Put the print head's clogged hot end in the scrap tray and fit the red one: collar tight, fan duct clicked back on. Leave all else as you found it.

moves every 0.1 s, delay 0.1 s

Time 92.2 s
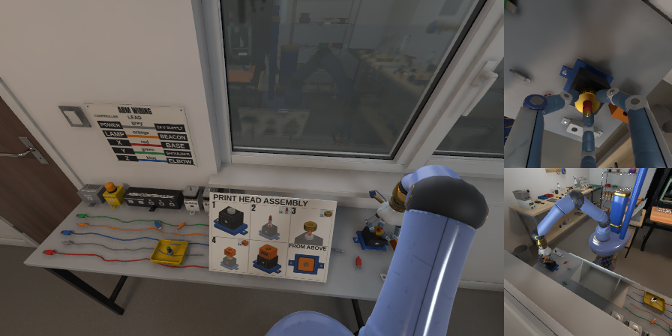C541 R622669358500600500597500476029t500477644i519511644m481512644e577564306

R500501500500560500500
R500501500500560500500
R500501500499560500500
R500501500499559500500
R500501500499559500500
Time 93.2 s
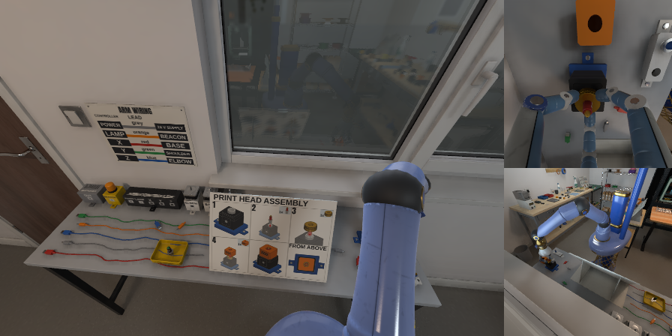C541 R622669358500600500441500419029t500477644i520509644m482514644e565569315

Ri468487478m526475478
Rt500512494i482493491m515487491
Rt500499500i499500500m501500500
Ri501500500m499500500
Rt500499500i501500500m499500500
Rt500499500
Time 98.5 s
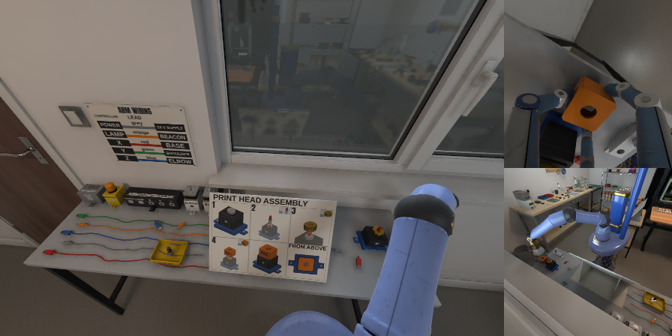C541 R649683354500600500492500400055t500469644i534517646m467517645e587585314

R500458500
R499453500
R495455501
R487464502
R476476504
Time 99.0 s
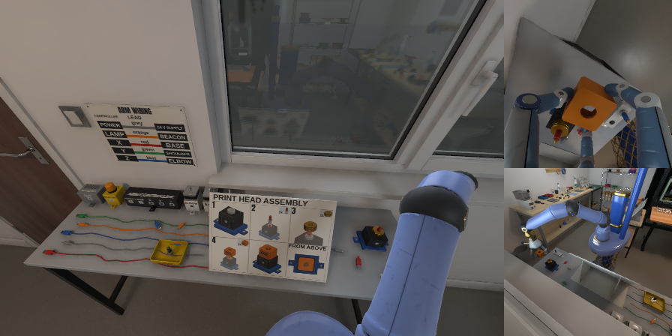C541 R648662354500600500492500400055t500469644i534517646m467517645e583575311

R464488506
R456496507i461482480m539483481
R455500507500501500500
R462501506
R474501505
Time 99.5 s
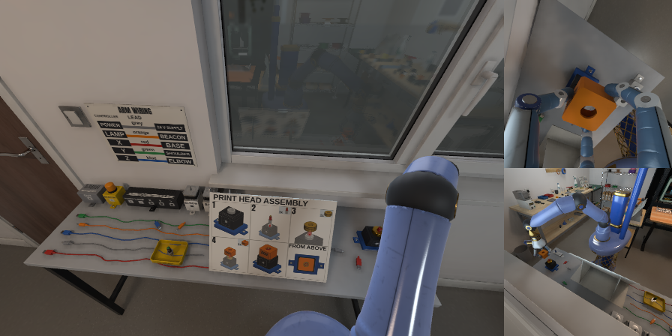C541 R630655357500600500491500400055t500469644i534517646m467517645e570564309

R485500503
hold
hold
hold
R500500500t500522491i460483480m539483480
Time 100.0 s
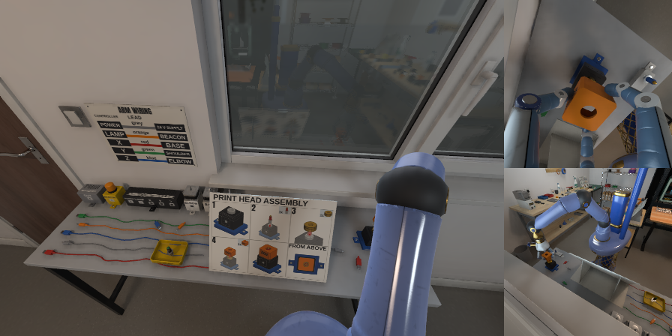C541 R622655358500600500491500400055t500469644i534517646m467517645e565562309

hold
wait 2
R500510500498500500500
R500521501
R500527501498500500500
R500525499
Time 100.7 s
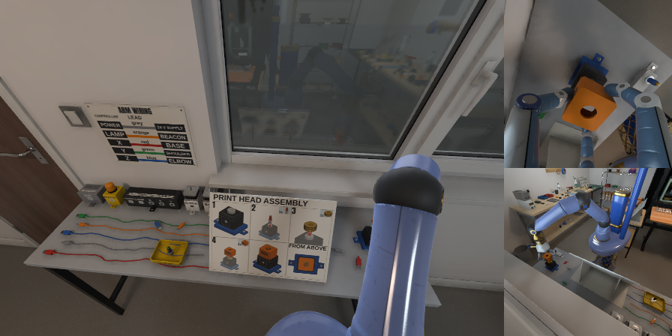C541 R622660358500600498491498400055t500469644i534517646m467517645e566564311

R500519499
R500513500
R500509500
R500508500
R500510500
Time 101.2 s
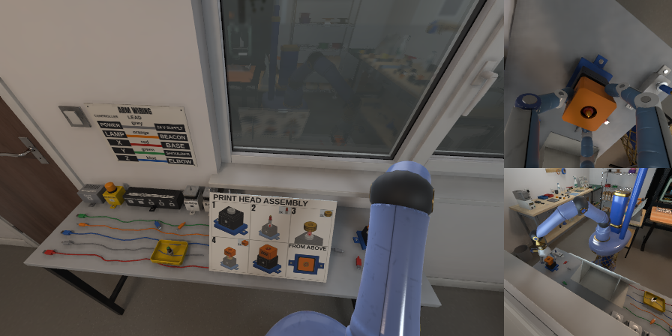C541 R622669358500600497491497400055t500469644i534517646m467517645e567569314

R500513500i460484479
Ri462480480m537481481
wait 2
R500507500
R500502500
R500499500
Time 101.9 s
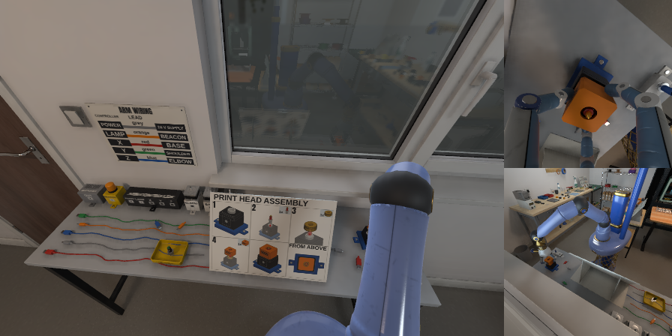C540 R622669359500600498491498400055t500469644i534517645m466517645e568569314

R500496500
hold
Rt500523490
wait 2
R500498500
R500499500t500518493i470485487m529485487
Rt500506498i489495497m511495497
Rt500499500i500500501m500500501
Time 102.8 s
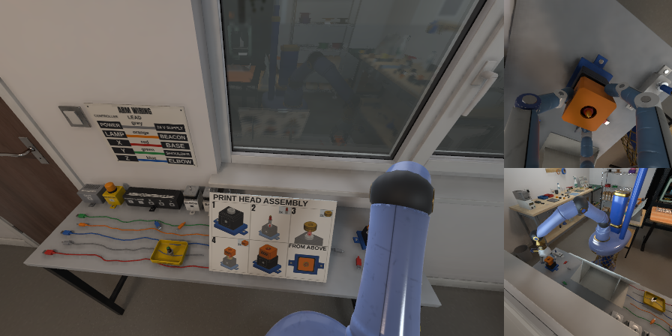C541 R622669358500600498491498400055t500468644i534517646m466517645e567568314

Rt500499500i501500500m499500500
R500500499t500498500i501500500m499501500
Rt500498500i501501500m499501500
Ri501501500m499501500
R500500500
R500499500t500498500i502501500m499501500
R500492500t500490501i506505500m494505500
R500483500t500487501i506506500m493506500
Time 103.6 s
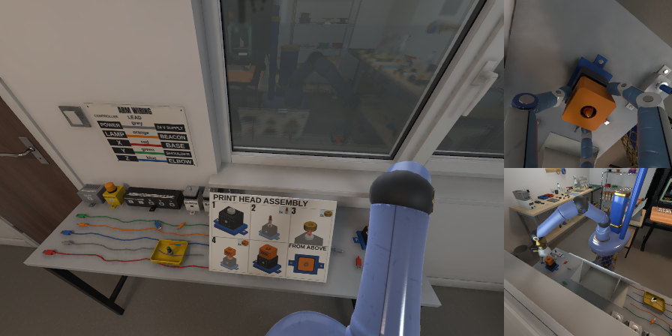C541 R622669358500600497491498400063t500465645i537518646m463518646e567568313

R500475500t500489501m495505500
R500469499t500493501
R500461495m499502501
R499456488
R498458480501500500500
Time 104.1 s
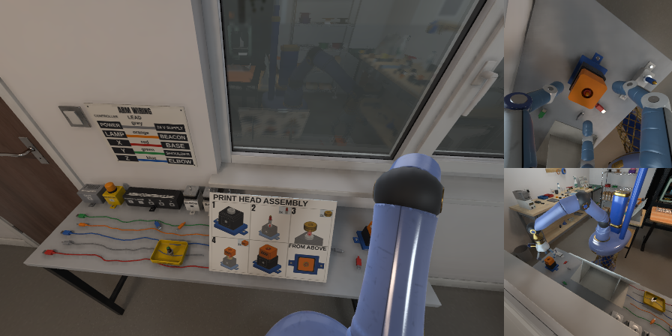C541 R622655357500600498491498400082t500451646i543524646m457524646e565562309

R498464476
R499473478501500501500
R499483485
R499492493
hold
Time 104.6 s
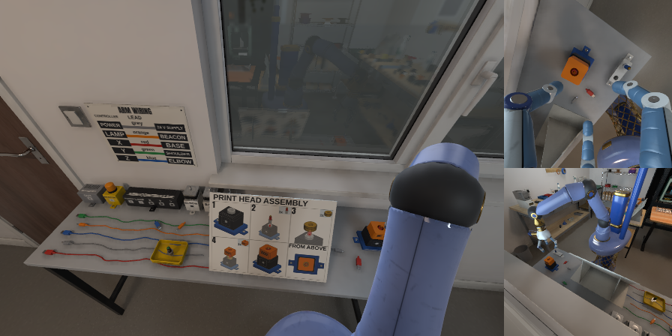C541 R621638348500600500491500400084t500450646i543524646m456525647e561551298

hold
hold
hold
hold
hold
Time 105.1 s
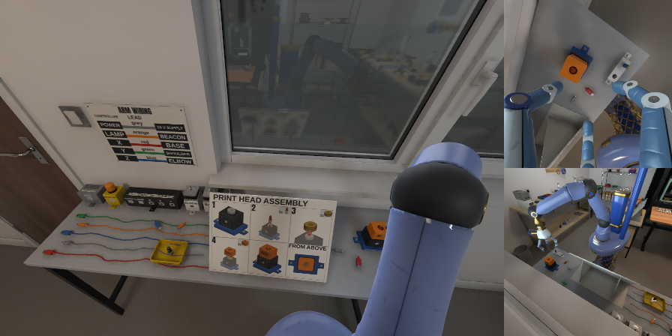C541 R621638347499600500491500400084t500450646i543524646m456525647e561551298

hold
hold
hold
hold
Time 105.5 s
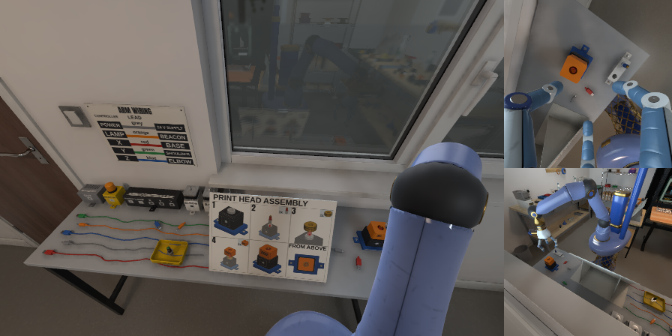C541 R621638347499600500491500400084t500450646i543524646m456525647e561551298

hold
hold
hold
hold
hold
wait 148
done
